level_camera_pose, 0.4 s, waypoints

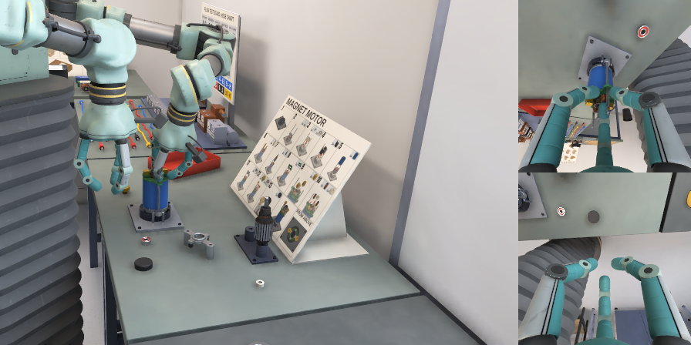R -237 377 884, 0 100 0, -22 0 -98, 25, tips 0 -21 146, 18 10 147, -18 10 147. L -179 442 1119, -26 93 26, -29 19 -94, 21, tips 0 17 146, 15 -9 147, -17 -11 148. Base. Camera 1378, 3 36 93, 100 -8 0
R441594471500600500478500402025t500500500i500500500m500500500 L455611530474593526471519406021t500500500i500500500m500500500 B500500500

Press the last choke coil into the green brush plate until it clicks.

R441594471500600500478500402024t500501500 L455609531475593526470518406014m508507497 B500500499
